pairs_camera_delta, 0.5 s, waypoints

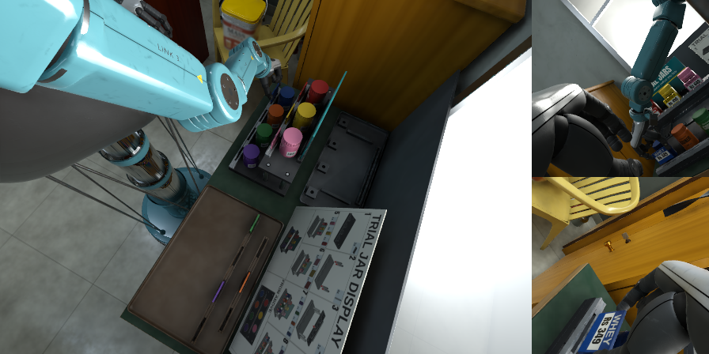R 30 -300 807, 23 48 84, 45 -82 35, 33, tips 15 13 124, 15 78 125, 6 43 66. L -286 -382 658, 59 42 69, -77 6 63, 22, tips 15 -28 125, 21 -65 125, 4 -65 126. Base. Camera 1578, 7 -35 -93

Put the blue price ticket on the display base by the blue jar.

R: position x=-1 y=+4 z=+14 rotation rx=+0.2 ry=-0.6 rz=-0.3 grip=-15 thumb thumb_x=+0 thumb_y=+6 thumb_z=-1 index index_x=+1 index_y=-5 index_z=+0 middle middle_x=+0 middle_y=+0 middle_z=+0 | L: position x=+0 y=+0 z=+0 thumb thumb_x=+0 thumb_y=+0 thumb_z=+0 index index_x=+0 index_y=+1 index_z=+0 | base forward=+0 left=+0 turn_left=+0.0
